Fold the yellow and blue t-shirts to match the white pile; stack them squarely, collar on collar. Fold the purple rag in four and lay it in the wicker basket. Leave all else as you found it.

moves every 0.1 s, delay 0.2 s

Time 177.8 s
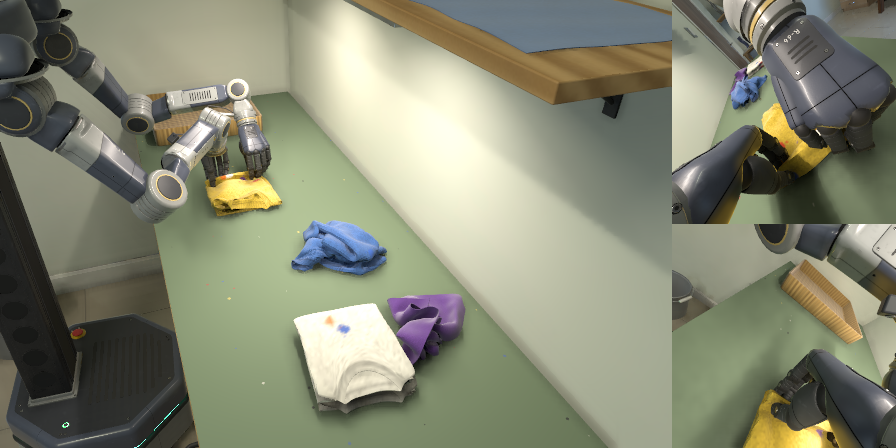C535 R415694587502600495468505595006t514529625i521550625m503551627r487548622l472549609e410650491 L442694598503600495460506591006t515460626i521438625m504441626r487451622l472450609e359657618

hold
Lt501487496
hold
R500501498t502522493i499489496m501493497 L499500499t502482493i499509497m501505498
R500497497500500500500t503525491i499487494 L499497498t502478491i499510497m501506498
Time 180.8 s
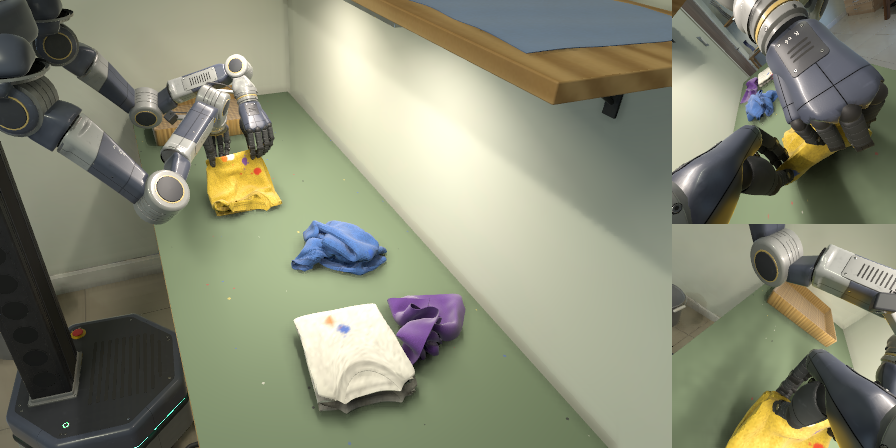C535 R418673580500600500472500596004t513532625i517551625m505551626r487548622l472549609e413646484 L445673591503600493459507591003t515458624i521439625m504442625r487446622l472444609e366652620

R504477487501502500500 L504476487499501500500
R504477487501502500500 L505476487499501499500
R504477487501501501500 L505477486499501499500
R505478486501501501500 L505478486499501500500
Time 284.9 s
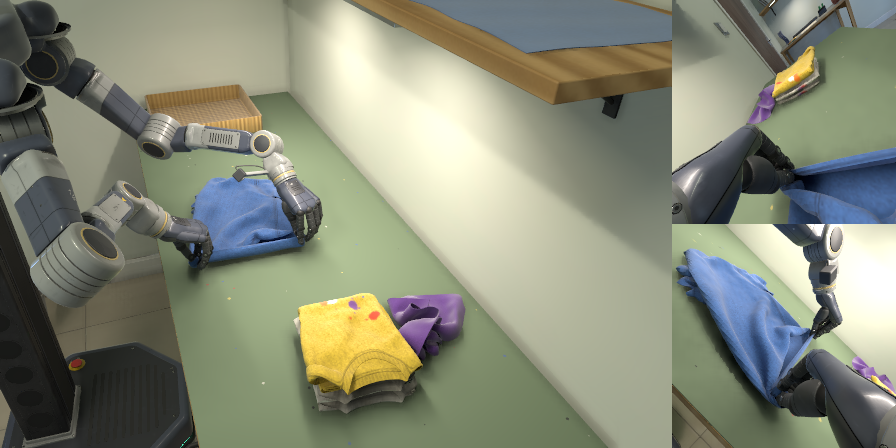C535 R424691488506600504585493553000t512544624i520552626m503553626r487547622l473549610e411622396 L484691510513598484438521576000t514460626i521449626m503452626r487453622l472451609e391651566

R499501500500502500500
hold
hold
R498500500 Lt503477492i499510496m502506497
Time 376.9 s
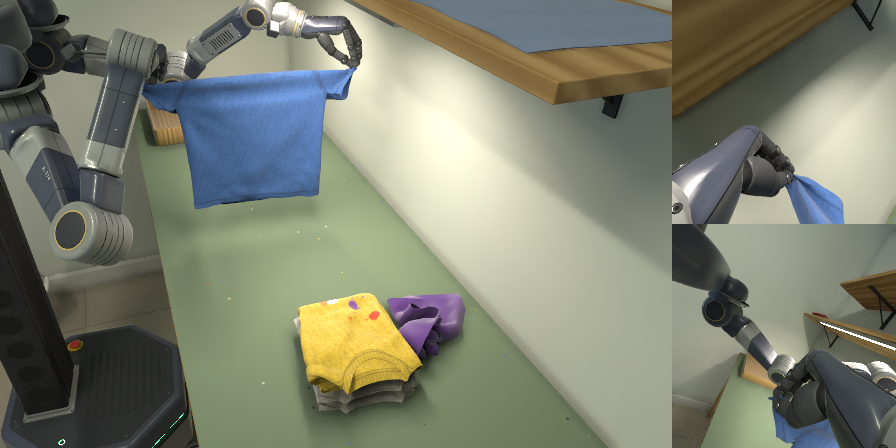C535 R402598518480584550490447584000t515536624i521548625m504548625r487547622l472549609e405625420 L513598553557582497418557504000t513459625i520452625m504449628r488453622l473451609e403615582

R504513474498500500500 L505513473500502499500
R503517481 L504517480
R501520490497500499500 L502520490500502500500
R498524499495500498500 L500525499500503501500
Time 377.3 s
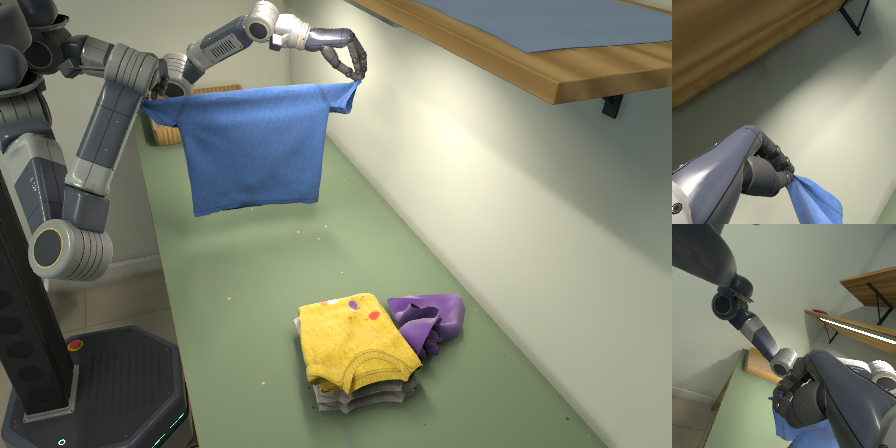C535 R405604507480585549490448585000t515536624i521548625m504548625r487547622l472549609e397633418 L515604542557582496418557506000t513459625i520452625m504449628r488453622l473451609e403616576

R497527506495501497500e490511502 L498527506500503502500
R496528509495501497500e491510502 L496528509500502502500
R494527510495501497500 L495526510500502502500
R493524514495502497500 L495524514500502502500
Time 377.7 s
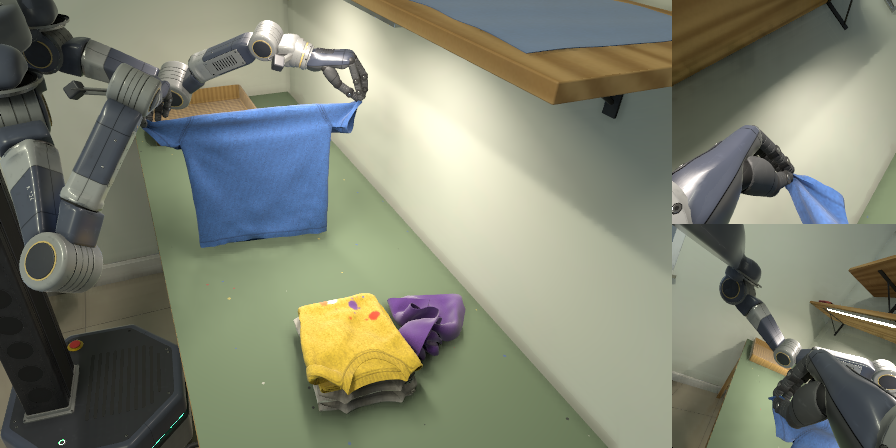C535 R404616509483589543489455589000t515536624i521548625m504548625r487547622l472549609e392638419 L515616543555583494417555510000t513459625i520452625m504449628r488453622l473451609e401622578

R493522518495502498500 L494522518500501502500
R492520522495502498500 L493522522500501502500
R491519524496502498500 L492520523
R491519525496502498500e511499507 L491519525500501502500
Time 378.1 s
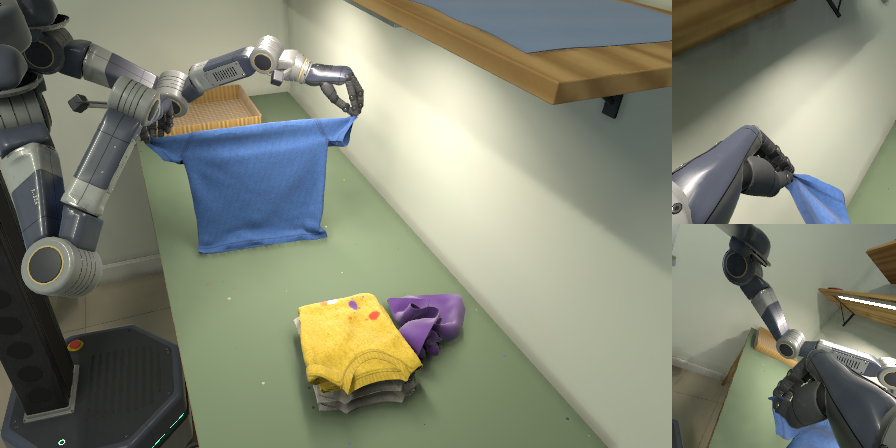C535 R402627516487592536490462592000t515536624i521548625m504548625r487547622l472549609e392641421 L513627551552585493416552512000t513459625i520452625m504449628r488453622l473451609e397629583

R490519525495502498500 L491519525
R491519524496501498500 L492519524500501501500
R491520524497501499500 L492520522501502502500
R491520523496502499500 L492520522
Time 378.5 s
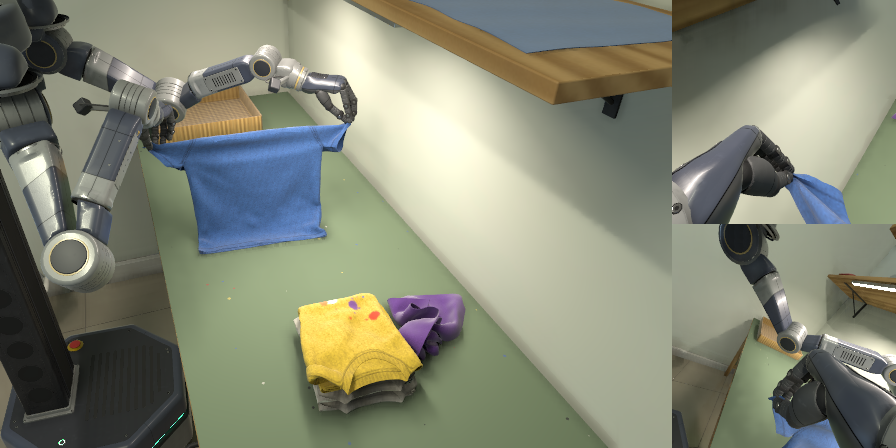C535 R399636526490595530491469595000t515536624i521548625m504548625r487547622l472549609e398641425 L510636561550586492415551513000t513459625i520452625m504449628r488453622l473451609e393636589

R492519523496502498500 L492520522500501501500
R492519523497502498500 L492519522500501502500
R491519523497502499500 L492519522
R491519523497501499500 L492519523500501501500
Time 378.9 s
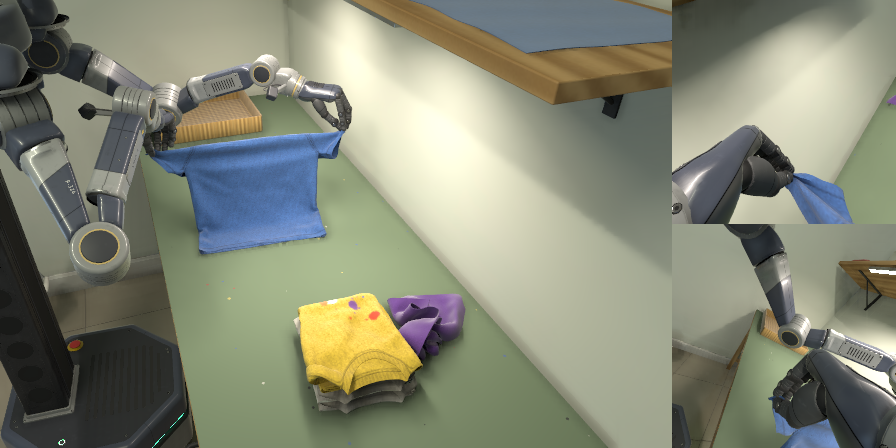C535 R396645536492597525493475596000t515536624i521548625m504548625r487547622l472549609e404643433 L507645571548588492414548515000t513459625i520452625m504449628r488453622l473451609e388640593

R492519523496501498500 L492519523500501501500
R492518524497502498500e515501525 L492518523500501501500
R491517525497502499500 L492518523500501502500
R491517524497501499500 L492517524
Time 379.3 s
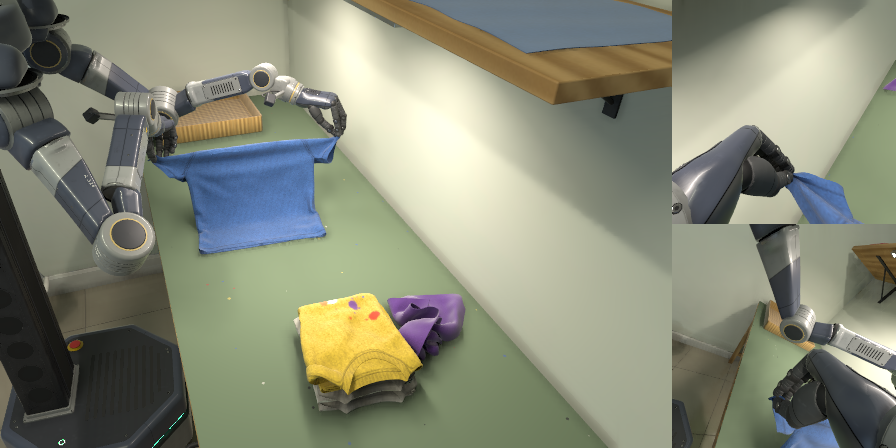C535 R392654546495598519494480598000t515536624i521548625m504548625r487547622l472549609e410644443 L504654581546588491413547516000t513459625i520452625m504449628r488453622l473451609e384644597

R491517525497501498500 L492517524501501501500
R491517525 L491517524501501501500
R491517525498500499500 L491515524500501501500
R491516526498500498500 L492515524500502502500
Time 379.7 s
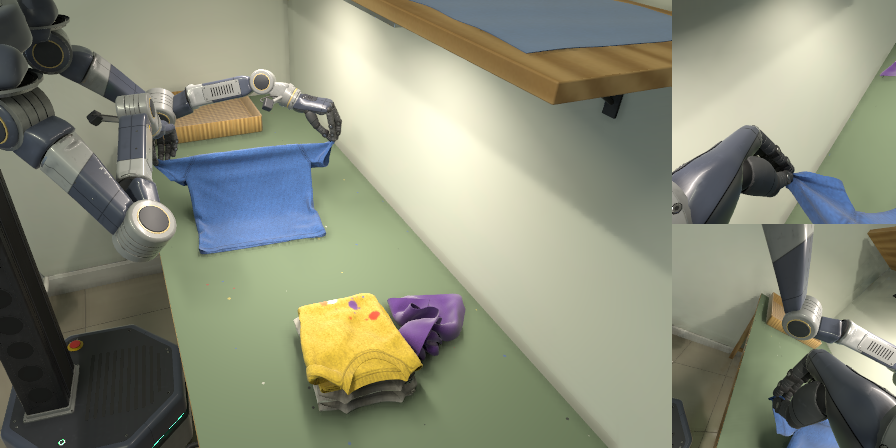C535 R389662557497599515495485599000t515536624i521548625m504548625r487547622l472549609e414646455 L500662592544589492412545518000t513459625i520452625m504449628r488453622l473451609e380647601

R491514527498501498500 L492515525
R491512527498501499500 L491512526500501501500
R490511527499500499500 L490510526500502501500
R490508527500499499500e503496528 L491508527e497494511
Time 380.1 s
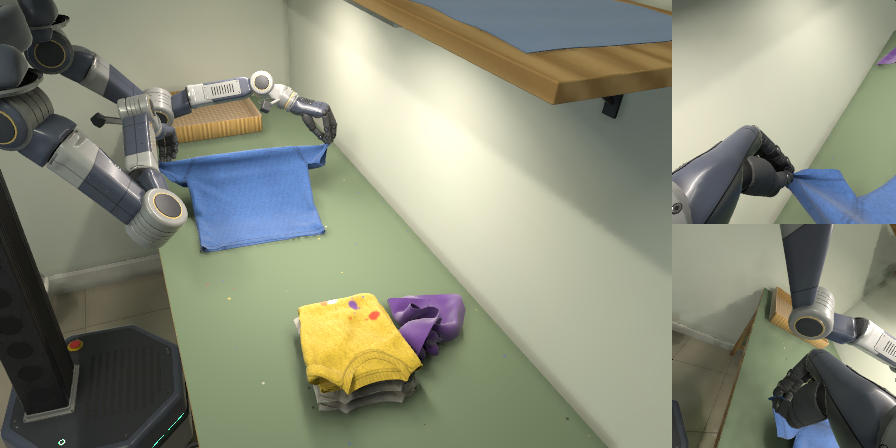C535 R385669568499599511494489599000t515536624i521548625m504548625r487547622l472549609e416647469 L497669604542590490412543520000t513459625i520452625m504449628r488453622l473451609e378647604

R491506527500498500500 L491506526500502500500
R493504523 L492504522501502500500
R494502516501499500500 L494502515501502500500
R496500508 L497500507500501500500
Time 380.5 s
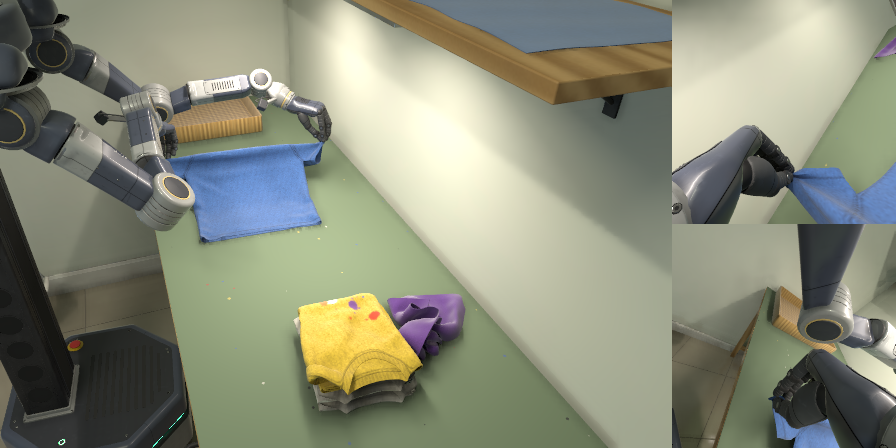C535 R382672580499600510492490599000t515536624i521548625m504548625r487547622l472549609e417645481 L493672615541591490412542523000t513459625i520452625m504449628r488453622l473451609e376645608

hold
hold
hold
hold
